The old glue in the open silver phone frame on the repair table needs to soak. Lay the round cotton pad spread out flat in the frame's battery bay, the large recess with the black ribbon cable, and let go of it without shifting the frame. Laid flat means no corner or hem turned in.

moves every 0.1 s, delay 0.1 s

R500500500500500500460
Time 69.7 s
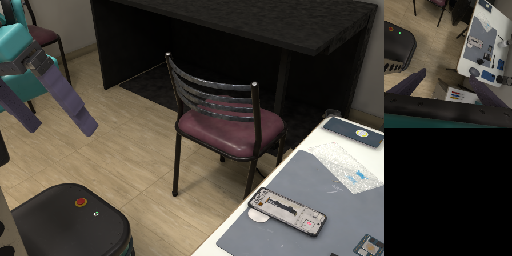C534 R450586375538592513583472452128e414531388

R506503501501502500460
R515508503502506499460
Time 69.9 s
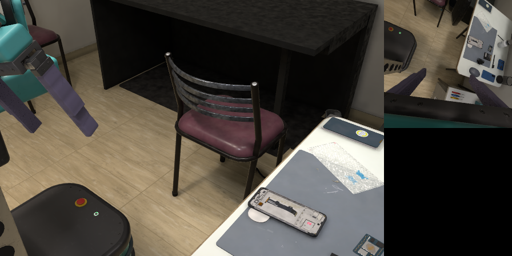C534 R451586375538592513583472451128e415531388

R526514504503510498500
R534518506504514497460
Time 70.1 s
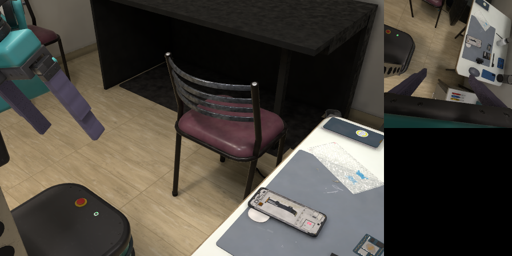C534 R456589375540591512579472445103e418534389

R540521506505516496461
R543524507506518495500
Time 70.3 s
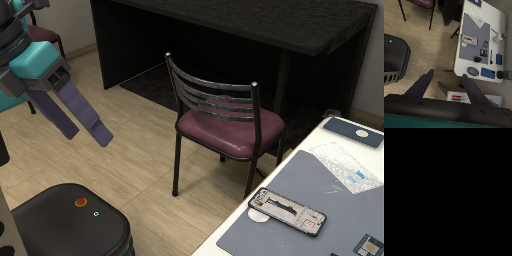C534 R464594377544589510571473435064e423538391

R545525507506518495500
R545526507506518495500
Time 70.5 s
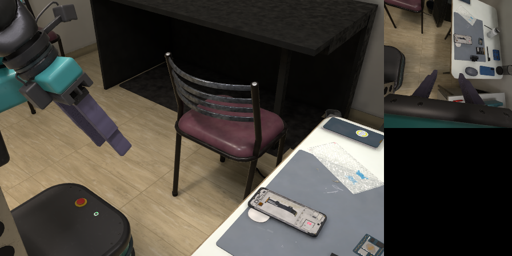C534 R474599378548587508561474425064e428544393

R545526506506519496500
R545527506506519496500
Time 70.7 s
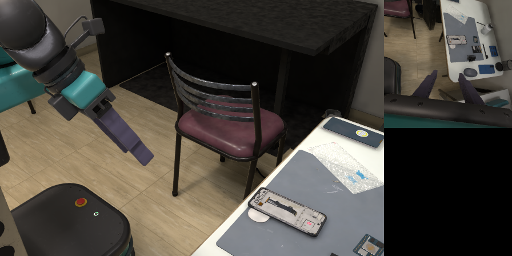C534 R483605379551586506550476417064e434550396

R544527506505519495500
R544527506505519495500
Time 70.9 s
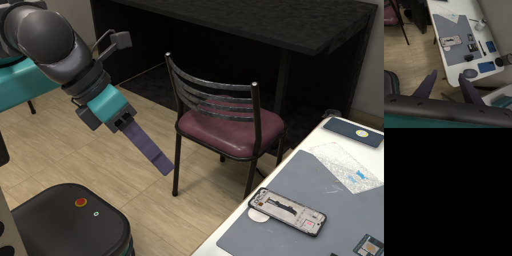C534 R493611380554584502537478410064e440556399

R543528506506519495500
R543529506506519496500
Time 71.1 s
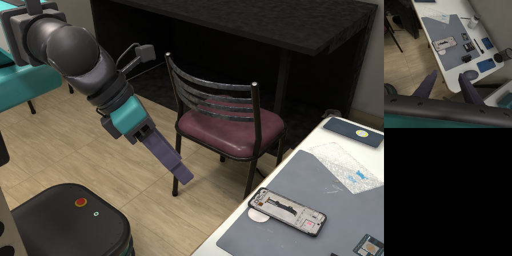C534 R502617382557582498523481405064e446562402

R541530505506519496500
R541530505506518495500
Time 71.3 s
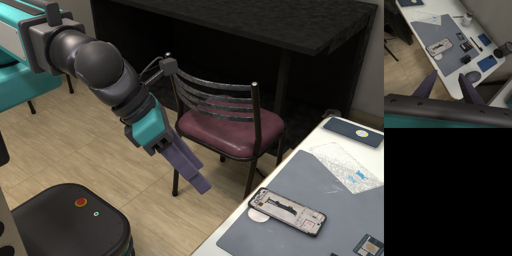C534 R511623383558581494509485402064e452567405

R540532505506518495500
R539533504505519496500
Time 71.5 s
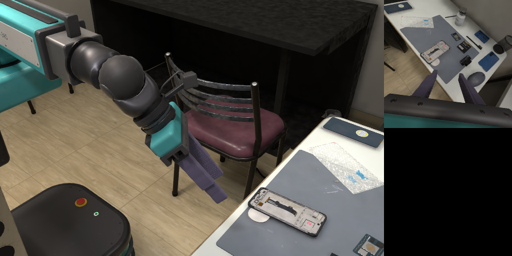C534 R519630384560579490496490401064e459574408

R536534504505519496500
R532534504505517496500
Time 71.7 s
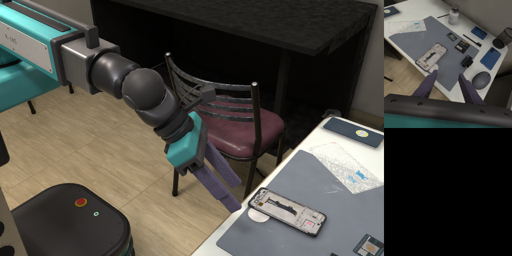C534 R527637384560578484482494402064e466581411

R526533503505514496500
R520531503503510497500
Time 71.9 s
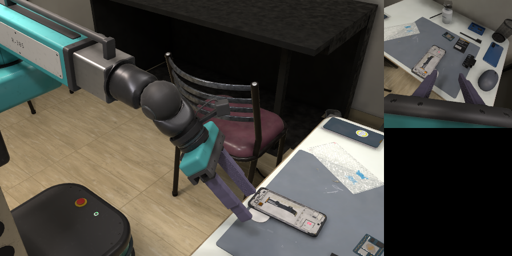C534 R533644385561577481471498404064e471587414

R512526502502506499500
R507520501
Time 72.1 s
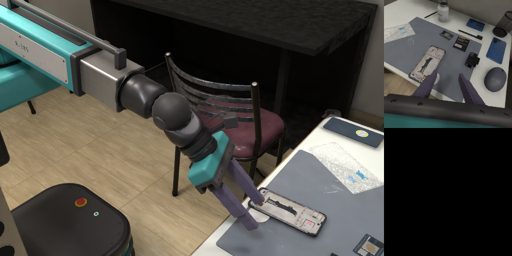C534 R536650386561577479467500406064e474592415

R502513500
hold
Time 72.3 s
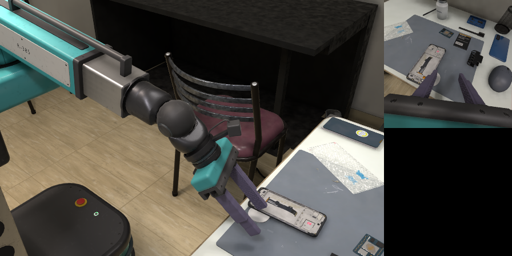C534 R537653385560577479466500406064e474595415

hold
hold
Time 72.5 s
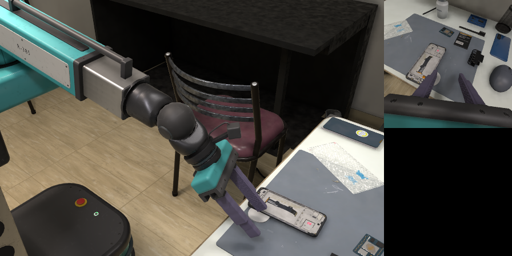C534 R536654386560577479466500406064e474595415

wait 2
R500502499
R499505498
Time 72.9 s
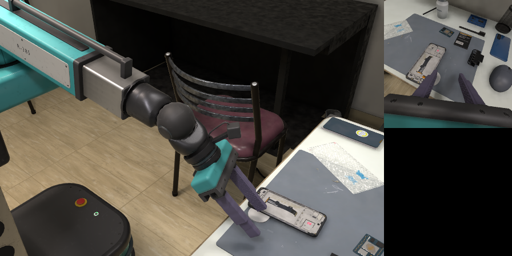C534 R536654385560577479466500406064e474595415

R499506498
R499506500
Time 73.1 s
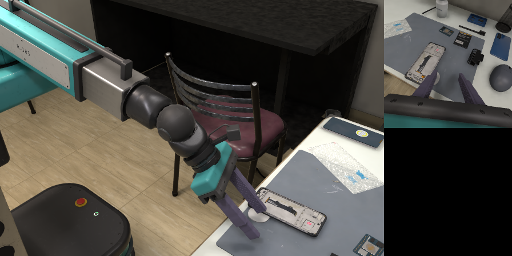C534 R536655385560577479466500406064e474597414

R500505500
R500505500
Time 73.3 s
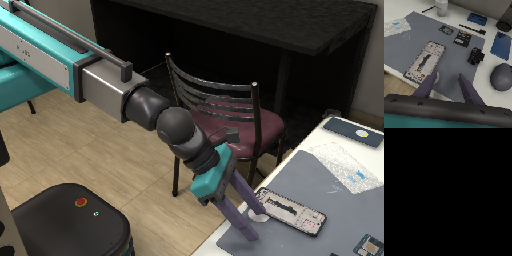C534 R536656385560577479466500406064e474598414

R500506500
R500506500
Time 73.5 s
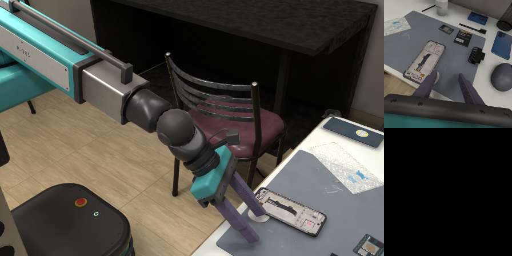C534 R536658385560577479466500406064e474599414

R500505500
R500505500
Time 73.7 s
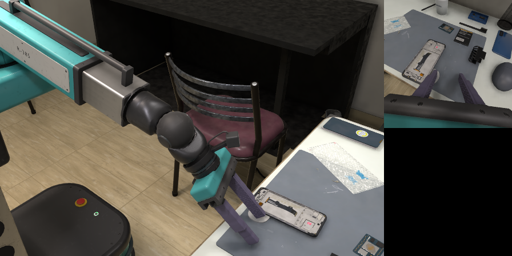C534 R536659385561577479466500406064e474600414

R500506501
R500500500
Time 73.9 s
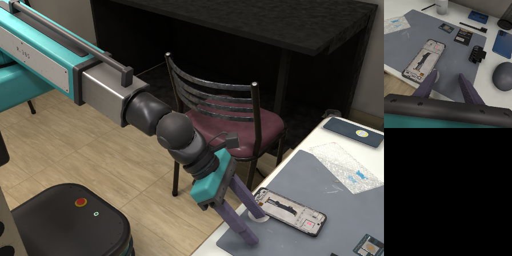C534 R536659385561576479466501406064e474600414

hold
hold
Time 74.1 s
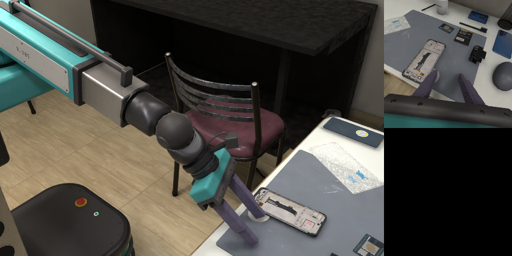C534 R536659385561577479466501406064e474599414

hold
hold
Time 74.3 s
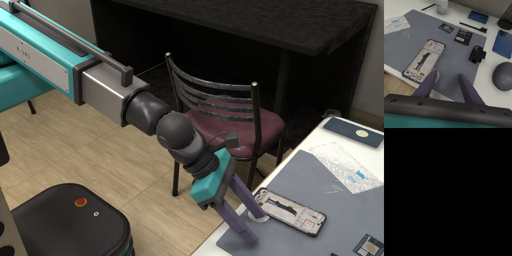C534 R536659385561577479466501406064e474600414

hold
R498500498
R496500495
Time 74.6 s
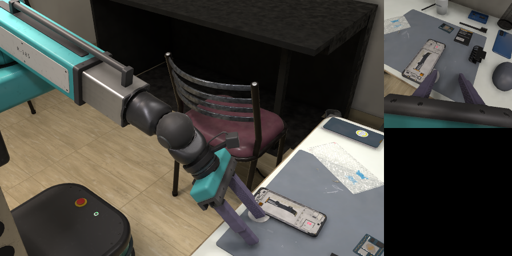C534 R536659385561577479466500406064e474599414

R494500491
R493500489
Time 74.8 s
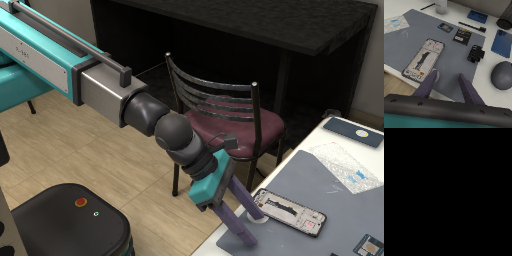C534 R534658383561577479466501406064e473599413

R492500488
R492500488
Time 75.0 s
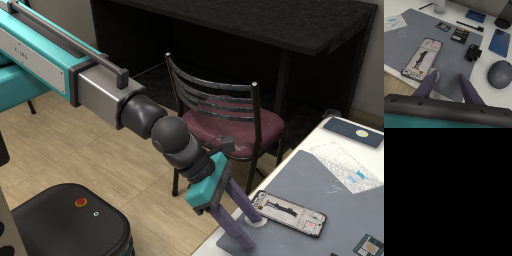C534 R533658380561577479466501406064e471599410

R492500488
R493500490
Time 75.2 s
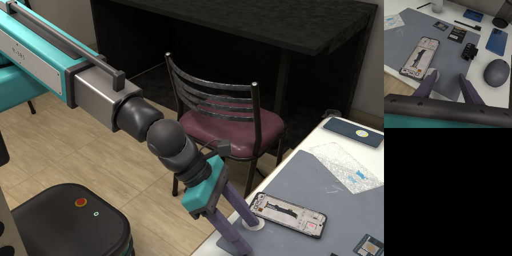C534 R531658378561577479467501406064e470599408

R494500491
R495500493
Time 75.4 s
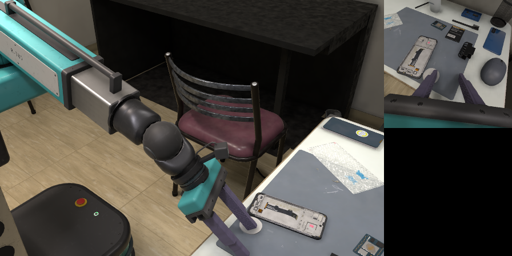C534 R530658376561577479467500406064e469599407

R498496498
R501493503
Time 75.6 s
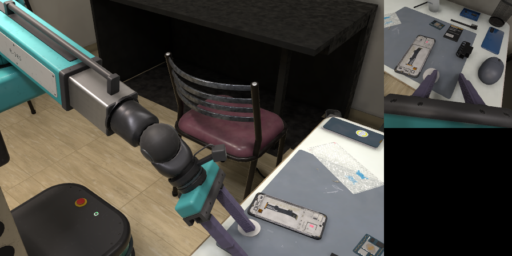C534 R529658375561577479466501406064e468599406

R504492510
R507492515
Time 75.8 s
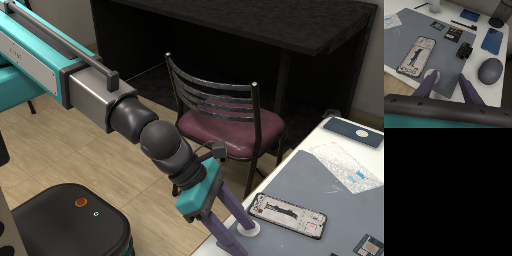C534 R530656377560577479466500406064e469598408

R508495519
R508498519
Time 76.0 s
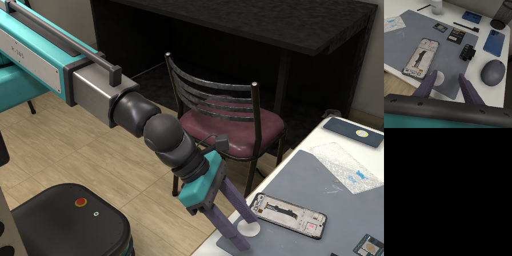C534 R531655381560577479466500406064e470596411

R507501517
R505503512
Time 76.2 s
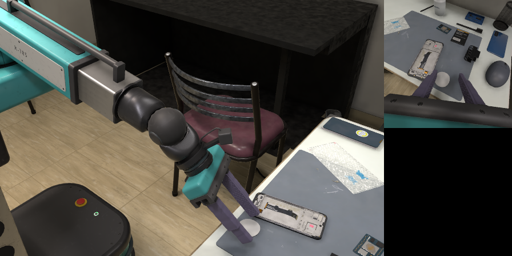C534 R533655384560577479466500406064e471596414

R503503507
hold
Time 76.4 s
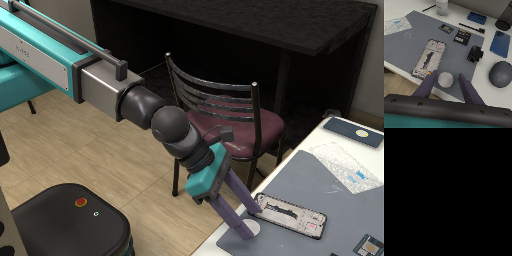C534 R534656386560577479466500406064e472597416

hold
hold
R502499497
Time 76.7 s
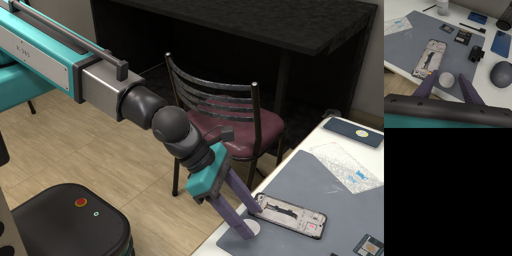C534 R534656386560577479466500406064e472597416

R505499495
R508500492
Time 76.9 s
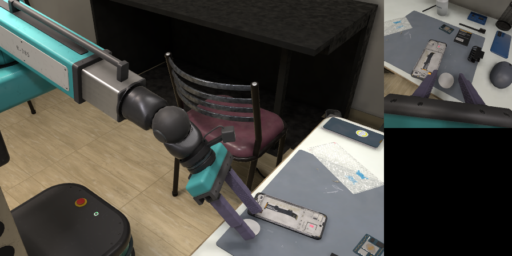C534 R535656385560577479466500406064e473597415

R509501491
R508502491
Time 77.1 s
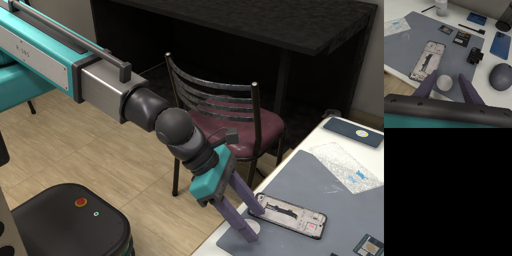C534 R536656383560577479466500406064e475597413

R507502493
R505503496
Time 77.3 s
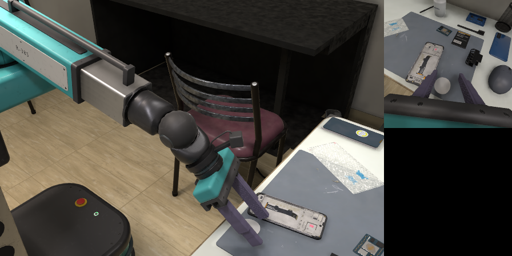C534 R538656381560577479466500406064e476598411

R502505498
R500505500
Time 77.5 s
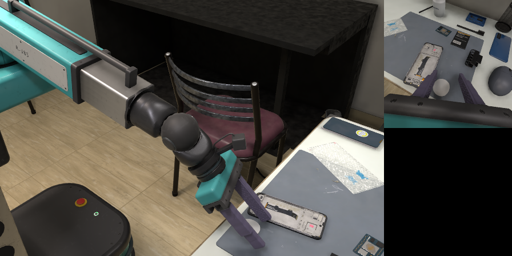C534 R539657381560577479466500406064e477599411

R500504500
R501502502
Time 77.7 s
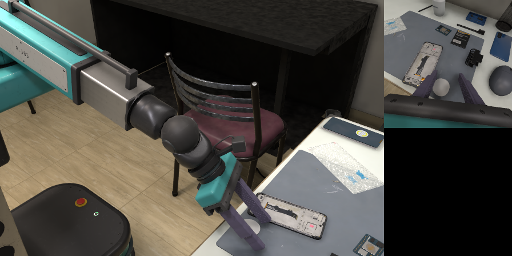C534 R538658381560577479466500406064e477599411

R502500504
R501500505
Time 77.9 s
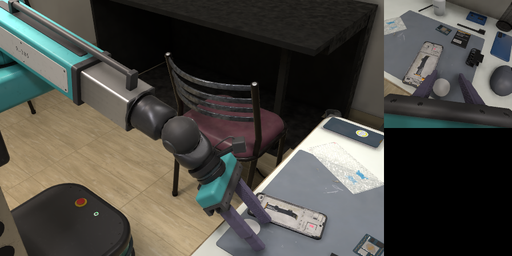C534 R539658382560577479466500406064e477599411

R500500506
R500500507
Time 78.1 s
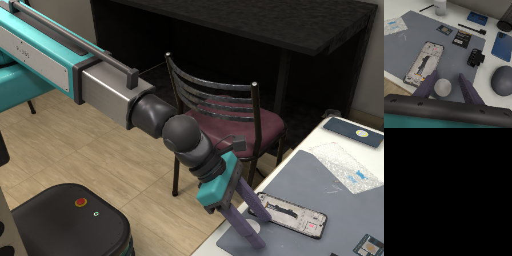C534 R539658383560577479466500406064e477599412

R500500507
R500500506
